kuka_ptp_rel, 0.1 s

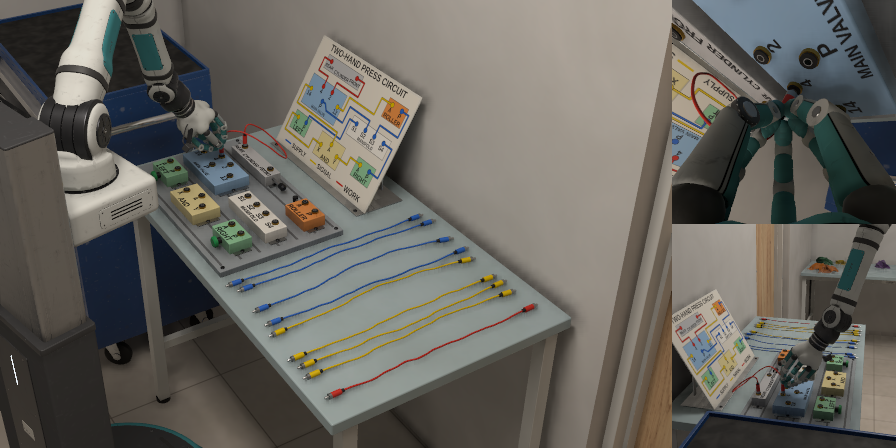R joints -35 46 109 -100 21 57, 600 271 96, 57 -4 -82, 25 96 13, 7, tips 0 -12 147, 11 -4 148, 7 10 148, -7 8 147, -11 -3 147. Torso joints 793. Base. Camera -770 -1561 1346, 58 59 -55, 71 -70 0

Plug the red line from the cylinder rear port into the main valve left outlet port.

PTP_REL {A1 -0.05, A2 0.09, A3 -0.06, A4 -0.04, A5 0.03, A6 0.09}
GRIP(0.0)
